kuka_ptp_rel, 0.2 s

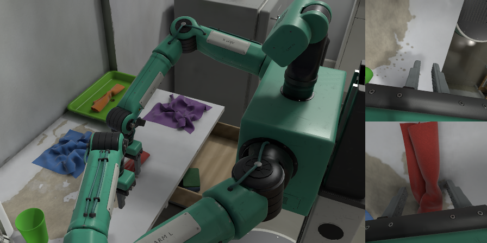R joints 99 6 -118 90 -80 63 -10, 546 49 774, -1 -1 -100, -100 1 1, 74. L joints 84 62 -83 129 88 -93 -24, 442 266 882, 0 0 -100, -100 0 0, 22. Torso joints 537. Base. Camera 14 796 1692, 31 -72 -62, -91 -40 1

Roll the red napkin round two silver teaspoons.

R: PTP_REL {A1 -0.39, A2 0.20, A3 -0.48, A4 0.02, A5 -0.30, A6 -0.44, A7 1.88}
R: GRIP(70.9)
